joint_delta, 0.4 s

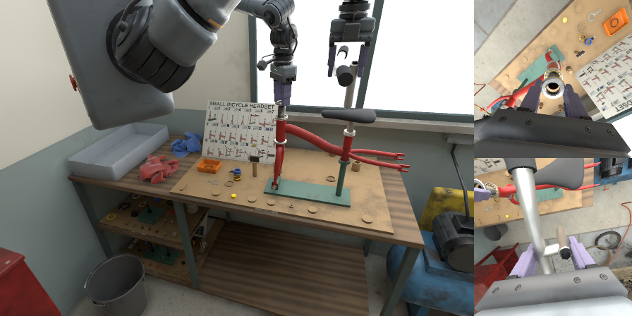R joints 138 30 -131 96 -73 38 -73, 514 -240 539, 0 0 -100, 64 -77 0, 61. L joints 111 5 -113 84 -71 23 158, 509 1 405, 0 0 -100, 18 98 0, 44. Torso joints 522. Base. Camera -79 -694 698, 42 75 -50, 85 -52 -6

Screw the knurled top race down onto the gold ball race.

R501499500498499502498490 L489500496498506491499491 B500500500
